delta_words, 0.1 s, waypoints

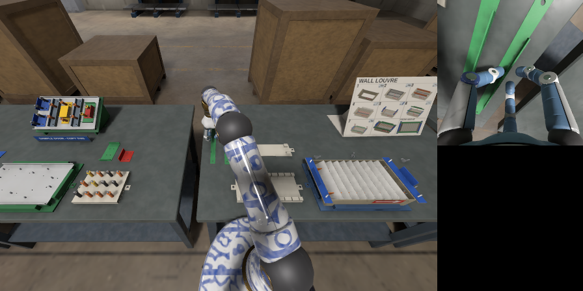R -38 635 622, 0 100 0, -100 0 1, 24, tips 0 -21 147, 17 10 146, -17 10 146. Base. Head 0 49. Camera 1546, 0 75 66, 100 0 0

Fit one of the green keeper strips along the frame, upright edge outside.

R left 5 down 17 away 15 tipaway 0 close 1t500500500i499500500m501500501 B500500500
